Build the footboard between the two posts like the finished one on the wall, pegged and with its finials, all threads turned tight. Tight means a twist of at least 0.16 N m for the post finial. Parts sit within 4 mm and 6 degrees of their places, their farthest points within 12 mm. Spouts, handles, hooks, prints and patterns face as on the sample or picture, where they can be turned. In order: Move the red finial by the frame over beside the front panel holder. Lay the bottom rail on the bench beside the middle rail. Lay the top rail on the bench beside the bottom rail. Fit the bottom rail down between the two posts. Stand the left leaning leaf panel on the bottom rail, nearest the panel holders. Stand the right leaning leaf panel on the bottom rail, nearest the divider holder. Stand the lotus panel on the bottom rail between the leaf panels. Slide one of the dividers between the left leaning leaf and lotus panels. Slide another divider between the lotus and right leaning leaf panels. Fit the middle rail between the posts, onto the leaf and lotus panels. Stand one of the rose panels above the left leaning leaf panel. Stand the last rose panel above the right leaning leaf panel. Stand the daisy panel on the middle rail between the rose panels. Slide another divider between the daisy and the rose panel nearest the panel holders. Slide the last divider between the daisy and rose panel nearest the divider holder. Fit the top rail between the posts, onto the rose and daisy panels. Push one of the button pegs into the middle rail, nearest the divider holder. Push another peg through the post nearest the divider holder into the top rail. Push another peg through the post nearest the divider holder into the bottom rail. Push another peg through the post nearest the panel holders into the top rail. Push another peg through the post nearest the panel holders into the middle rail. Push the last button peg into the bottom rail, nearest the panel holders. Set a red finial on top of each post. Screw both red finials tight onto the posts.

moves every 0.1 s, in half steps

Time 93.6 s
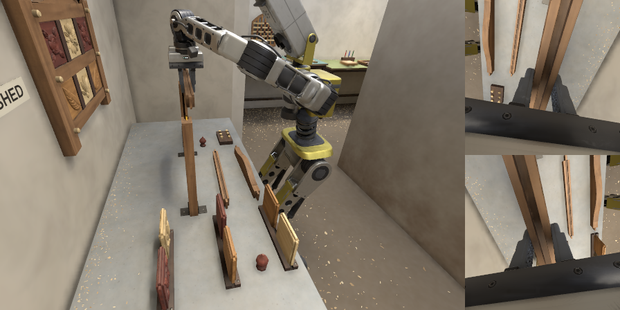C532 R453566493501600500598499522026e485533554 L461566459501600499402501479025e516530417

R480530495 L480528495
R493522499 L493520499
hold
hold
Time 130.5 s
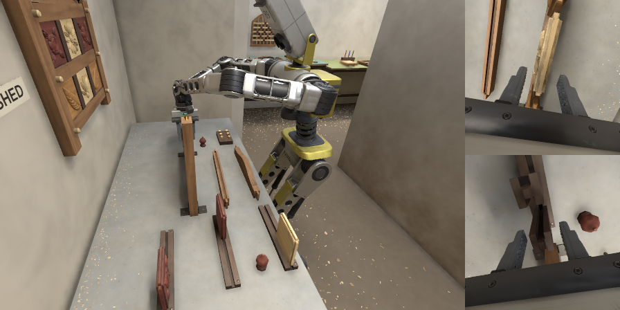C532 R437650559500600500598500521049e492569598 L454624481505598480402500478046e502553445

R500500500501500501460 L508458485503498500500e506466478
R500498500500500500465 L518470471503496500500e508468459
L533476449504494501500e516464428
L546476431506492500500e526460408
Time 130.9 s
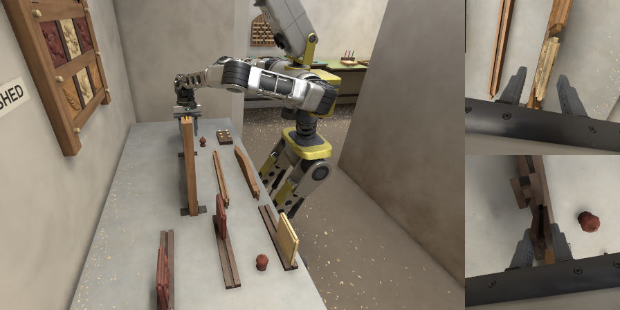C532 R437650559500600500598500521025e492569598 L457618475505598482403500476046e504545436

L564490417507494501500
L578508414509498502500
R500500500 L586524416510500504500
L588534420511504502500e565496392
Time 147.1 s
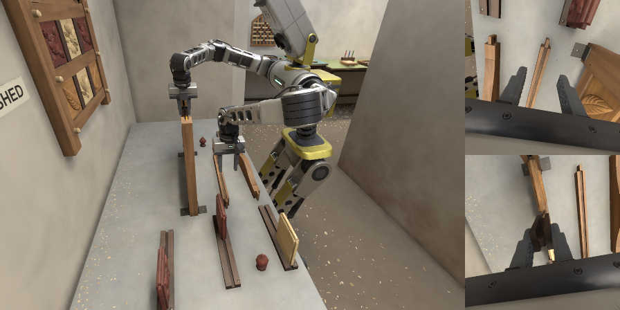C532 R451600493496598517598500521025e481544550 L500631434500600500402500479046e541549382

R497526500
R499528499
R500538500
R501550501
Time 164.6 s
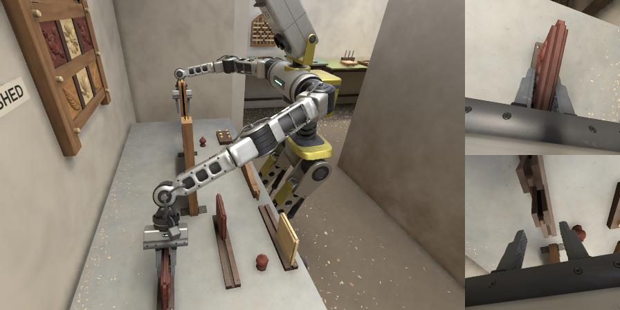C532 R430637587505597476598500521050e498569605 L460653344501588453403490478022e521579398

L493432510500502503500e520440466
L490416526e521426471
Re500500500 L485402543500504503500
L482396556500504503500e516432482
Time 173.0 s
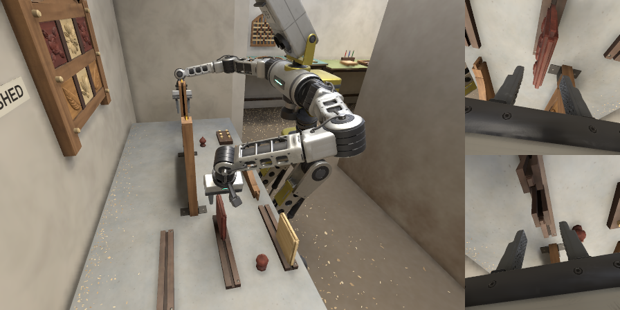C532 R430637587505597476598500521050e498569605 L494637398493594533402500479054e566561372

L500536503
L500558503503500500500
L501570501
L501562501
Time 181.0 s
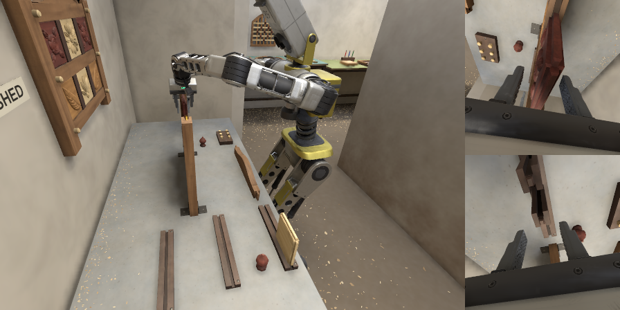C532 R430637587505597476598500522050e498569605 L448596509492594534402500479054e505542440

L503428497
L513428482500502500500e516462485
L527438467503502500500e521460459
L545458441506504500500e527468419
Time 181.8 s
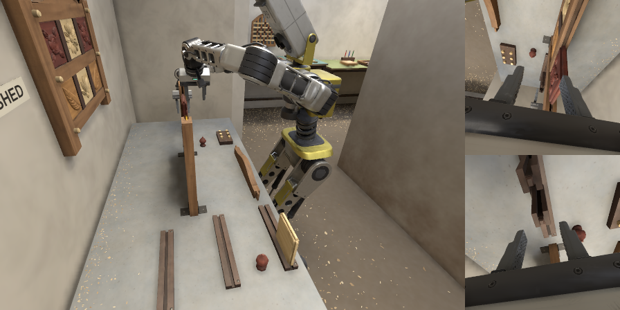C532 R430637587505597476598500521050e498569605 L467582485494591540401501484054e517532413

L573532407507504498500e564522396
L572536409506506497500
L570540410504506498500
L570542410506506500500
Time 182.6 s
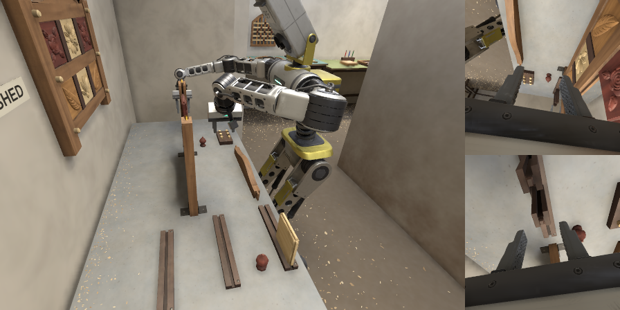C532 R430637587505597476598500521050e498569605 L497598446498588548401503490054e552549377

L568544410
L569546412497502497500
L568546410493502496500
L568548407490500496500
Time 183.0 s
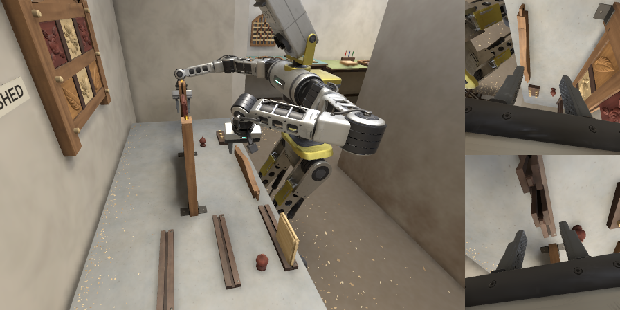C532 R430637587505597476598500521050e498569605 L512608427500589545400504492054e574559372

L569548409489500498500
L569550409486498498500
L566550409481496497500
L566552406476496497500e581532524
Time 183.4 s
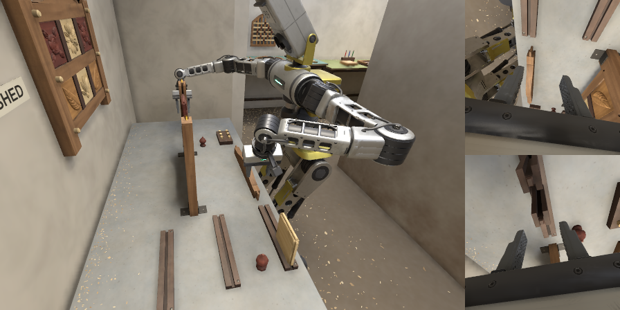C532 R430637587505597476598500521050e498569605 L524617410500593537401504489054e595567374

L566554406471494496500e575534527
L566554406469492496500e567528531
L565554405467492497500e564520534
L559550411469492499500e561512534
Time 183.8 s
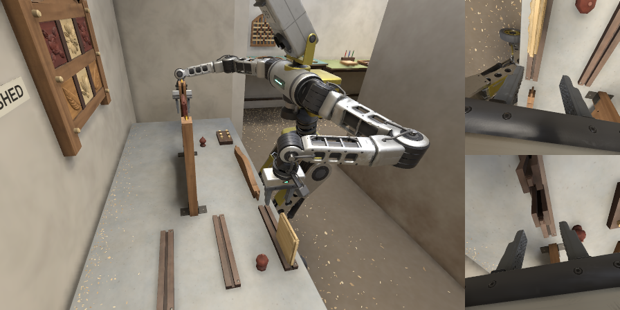C532 R430637587505597476598500521050e498569605 L540630388500599514401503483054e611573381

L553544421472492499500e551506530
L541534440477494498500e534504522
L526522462484496499500
L512510481
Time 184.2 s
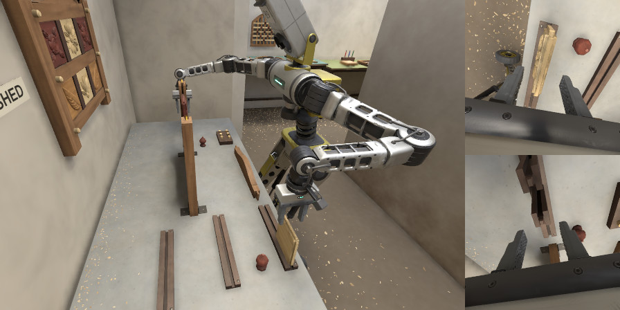C532 R430637587505597476598500521050e498569605 L548637377500600501402501479054e619574386

L504502493497500500500
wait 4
L499500501
hold
L499500501
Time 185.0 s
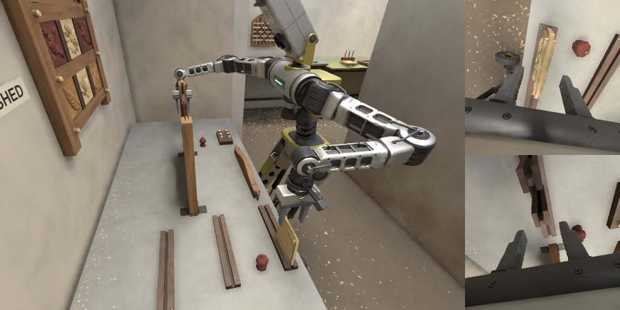C532 R430637587505597476598500521050e498569605 L548637377500600500402500479054e619574386

hold
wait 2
L500518500
L499538501
L499560501503500500500
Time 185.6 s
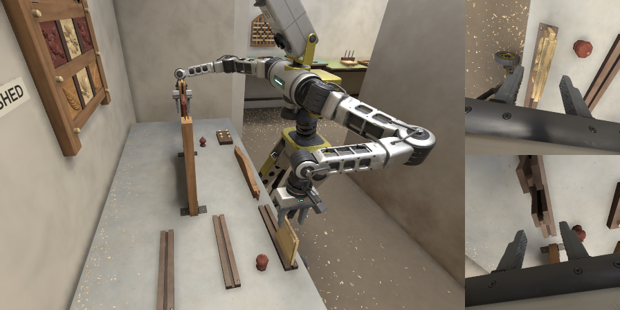C532 R430637587505597476598500521050e498569605 L548641377500600500402500479054e618573386

L499570501e487504491
L500562500e487502491
L500542500e485492489
L500522500e493492493
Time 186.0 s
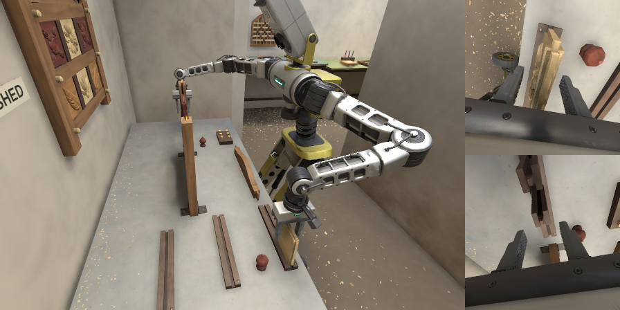C532 R430637587505597476598500521050e498569605 L548653377500600501402501479054e615573383

Le497496497
hold
hold
hold
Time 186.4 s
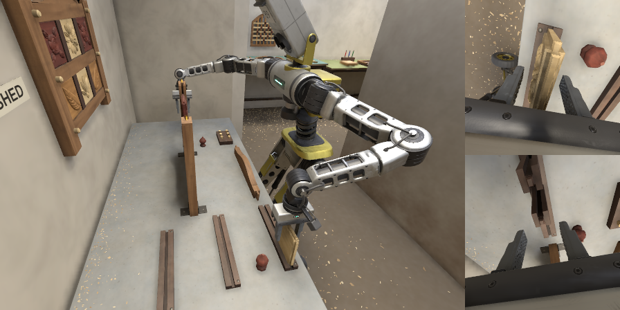C532 R430637587505597476598500521050e498569605 L548654377500600501402501479054e614572383

L500500500500500500460
L500500500500500500460
L500500500500500500460
L500500500500500500477
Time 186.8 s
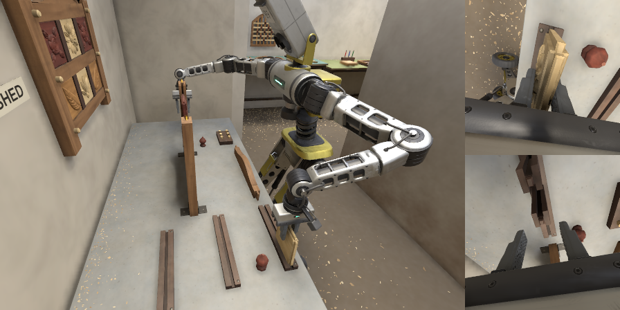C532 R430637587505597476598500521050e498569605 L548654377501600501402501479022e614572383

hold
hold
hold
hold
L499484499
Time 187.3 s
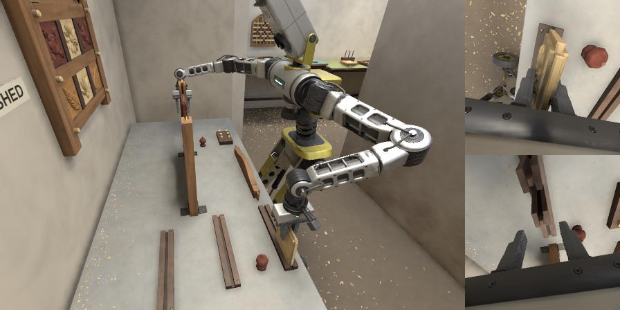C532 R430637587505597476598500521050e498569605 L548654377501600502402501479022e614572383

L497468500
L492464509
L488468519
L472466540501500499500
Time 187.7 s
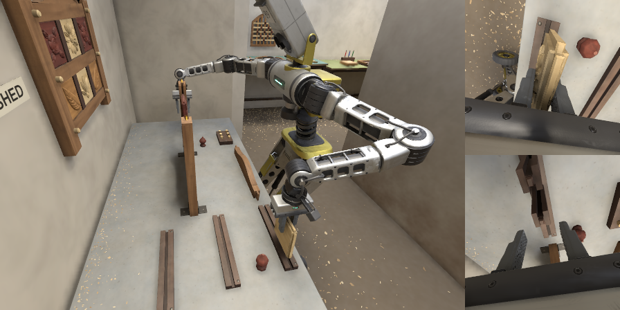C532 R430637587505597476598500521050e498569605 L546647380500600501402501479022e615572383

L458464562501502496500
L445460579501502496500e436492466
L438460590501502496500e416488462
L434458594501502496500
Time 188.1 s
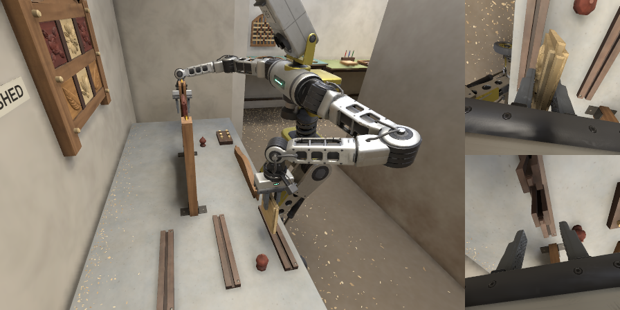C532 R430637587505597476598500521050e498569605 L534638397504600501402504481022e602570377

L434460594
L434460594503500497500
L434460594503500497500
L434458594501500496500
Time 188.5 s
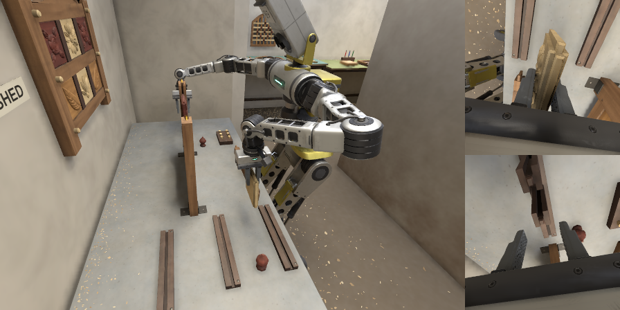C532 R430637587505597476598500521050e498569605 L520630417507600502402507481022e575562372

L435456592e365450521
L435454592501498499500e376450533
L435452592501498499500e385452544
L438450592501498499500
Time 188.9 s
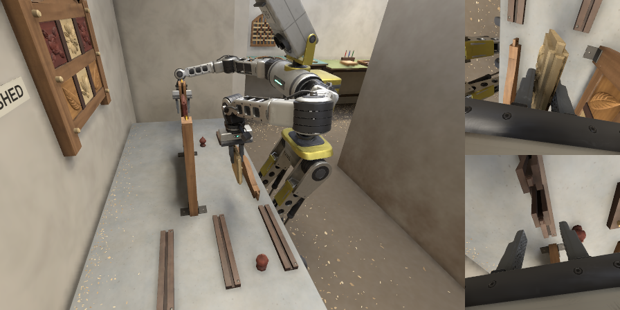C532 R430637587505597476598500522050e498569605 L508621434509600502402509480022e547551378

L437448591501498499500
L438448590501496499500
L438448590500496500500
L438446590499496501500e429464579
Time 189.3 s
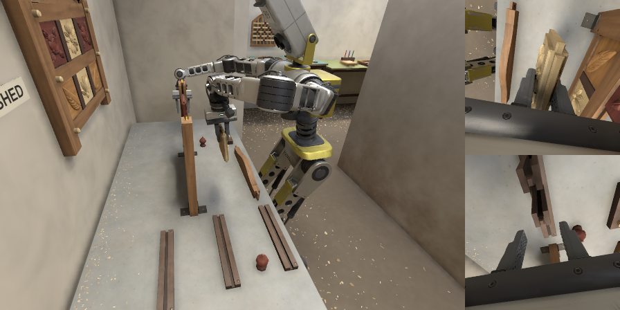C532 R430637587505597476598500521050e498569605 L493609456510599502403510477022e527544393

L435444587499494501500e436466583
L431446583e445472585
L425452577500498503500e452480586
L418458564500500506500e459488581
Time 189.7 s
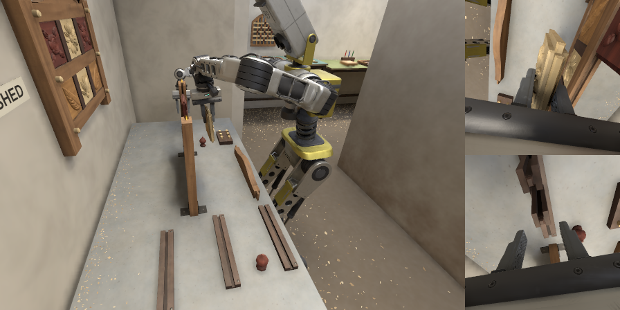C532 R430637587505597476598500522050e498569605 L477598474509600502404509475022e515538411

L414468544499500507500e467496572
L414486517499504510500e476504554
L419500494498506511500
L434504486499506510500
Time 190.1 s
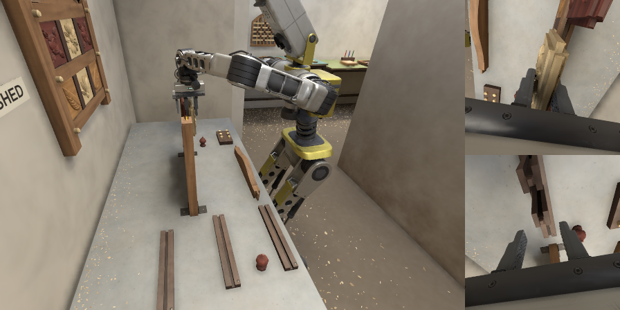C532 R430637587505597476598500521050e498569605 L460595477503600500403503477022e509539424

L453504487499504507500
L474502490
hold
hold
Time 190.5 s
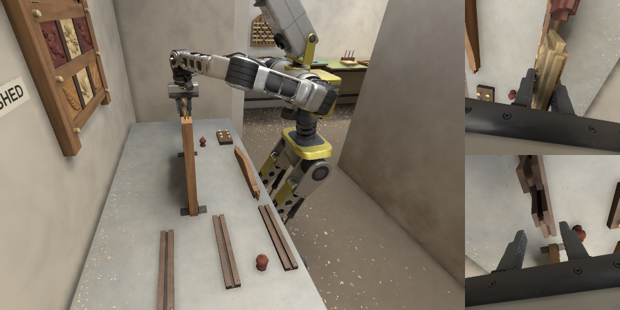C532 R430637587505597476598500521050e498569605 L455595476500600500402500479022e508540426

hold
L500500500
hold
L501504499
L503512497501500501500
L503518497
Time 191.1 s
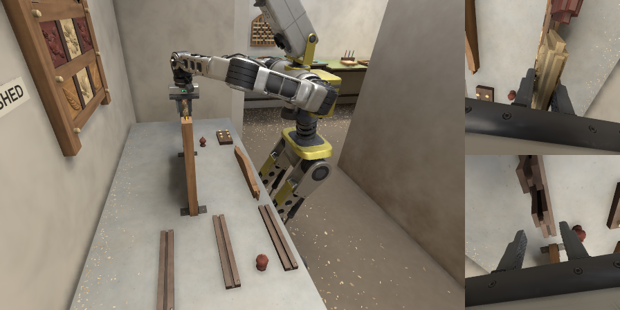C532 R430637587505597476598500521050e498569605 L455597475500600501402500479022e508541425

L501518499
L500518500
L500516500
L500512500
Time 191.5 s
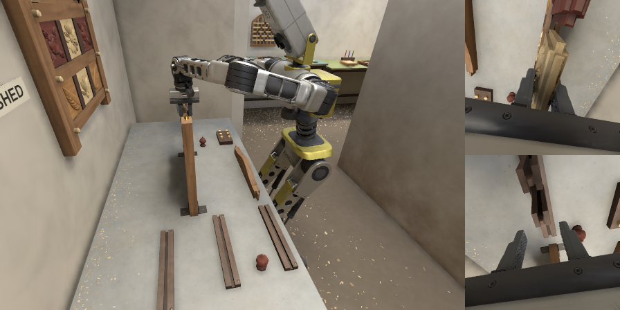C532 R430637587505597476598500522050e498569605 L456601475500600501402500479022e507543425

hold
hold
R500514500 L500504500
R500530500 L500502500500502500523
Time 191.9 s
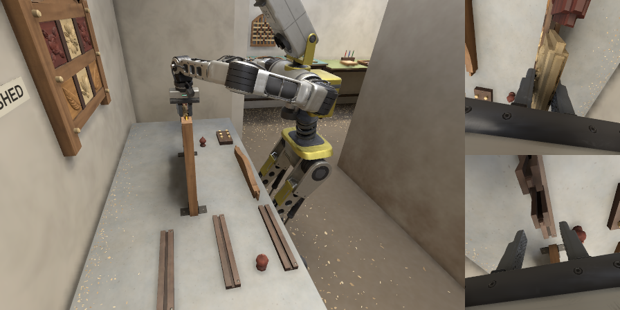C532 R430639587505597476598500521050e498570605 L456601475499600501402500479022e507543425

R500546500501502501500
R500552500 L500500500
R501546501 L500484500
R500532500 L500464500e507476504
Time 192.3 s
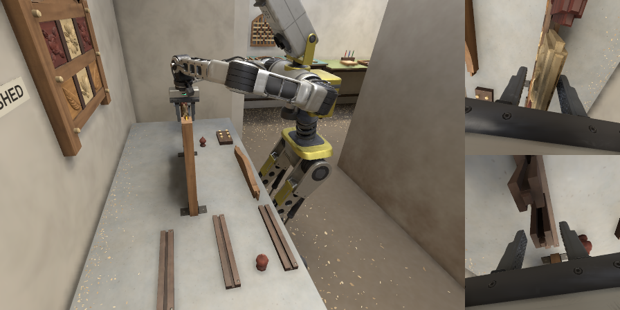C532 R430648587505597477598500521050e497574604 L455599475500600501402500479045e507543424

R500516500 L500442500
R499506501500500500460 L504430498
R500500500500500500460 L517432491
R500500500500500500468 L533442479
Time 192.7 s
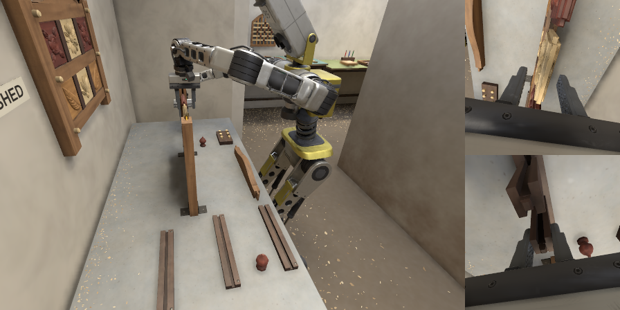C532 R430650587505597476598500521025e497575603 L458585474499600501402500480045e510536425

L555462463
L571482451e546478425
L581508446
L581532446
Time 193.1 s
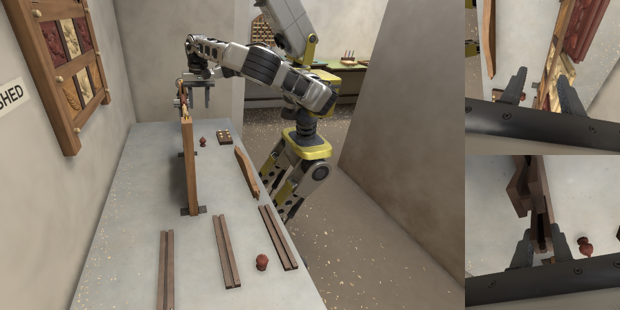C532 R430650587505597476598500521025e497575603 L473583464499600501402499479045e519532410

L579556448
L578572449500498497500
L575578452e546528437
L571580454499500499500
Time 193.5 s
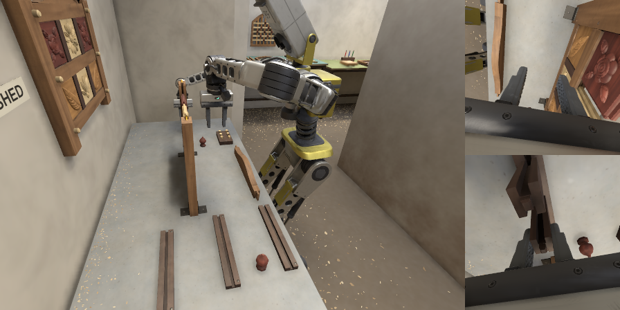C532 R430650587505597476598500521025e497575603 L489598453499600501402500479045e529538395

L567582456
L566586457
L564588458
L563586460e547544459
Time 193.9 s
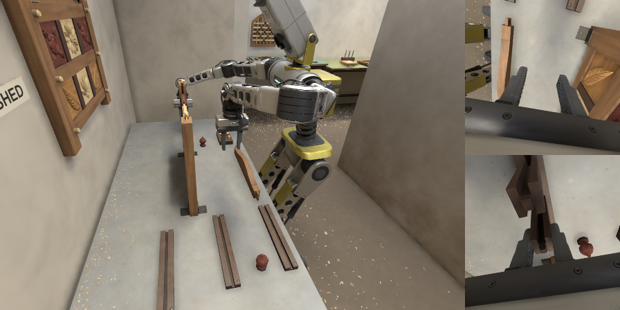C532 R430650587505597477598500521025e497575603 L504617444500600500402500479045e538547384

L558580463e545536468
L551572468
L538554475
L525534485
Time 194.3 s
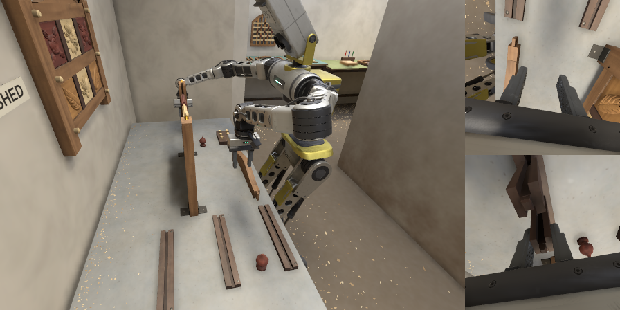C532 R430650587505597477598500521025e497575603 L513630438500600500402500479045e547554378

L511516494
L503506497
hold
hold
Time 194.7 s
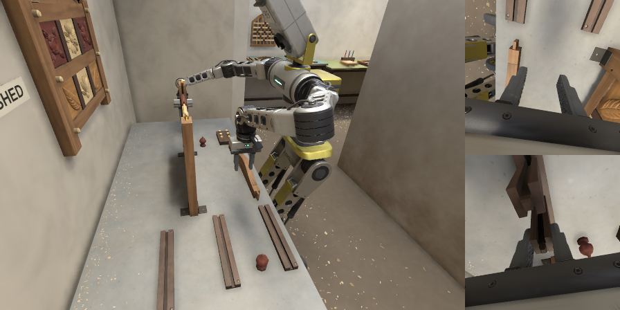C532 R430650587505597477598500521025e497575603 L514632437500600500402500479045e549556377

R500482500
R501468499
R504462493
R510464482
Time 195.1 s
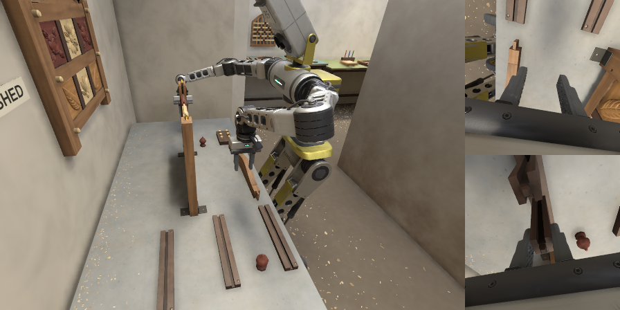C532 R431644586504597477598501521025e498573605 L514632437500600500402500479045e549556377

R518450468499500499500
R529434453e517466523
R535420440500500497500
R541412434498500496500
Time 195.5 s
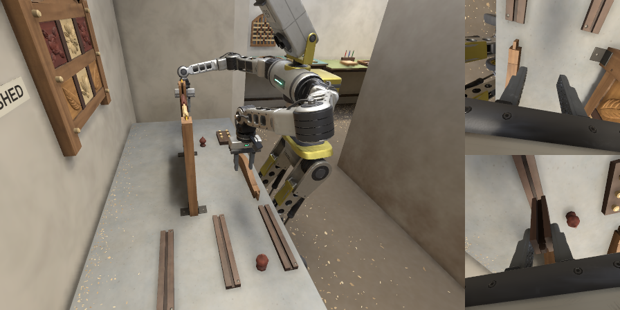C532 R437629575505597477598499520025e502566609 L514632437500600500402500479045e548555377

R542408433
R540406431
R540406429497500497500
R542408430e498468496
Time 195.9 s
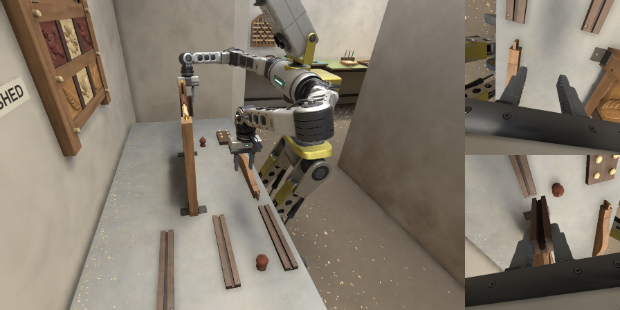C532 R446609561507597475598499520025e504561612 L514632437500600500402500479045e548555377

R540410429
R537410426500500497500
R534414420
R533418416
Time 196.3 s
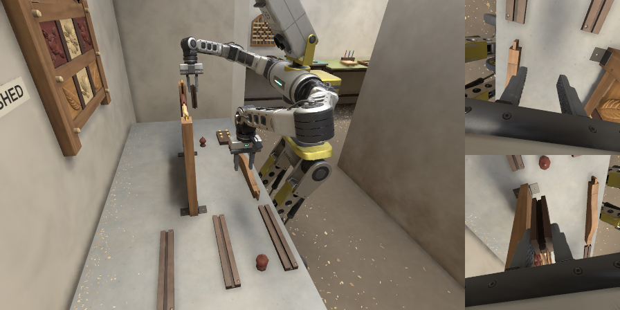C532 R454590544508597475598497520025e501554608 L514631437500600500402500479045e549556377

R529420411499500499500
R526424408
R522430404e464452438
R518434400e467452432
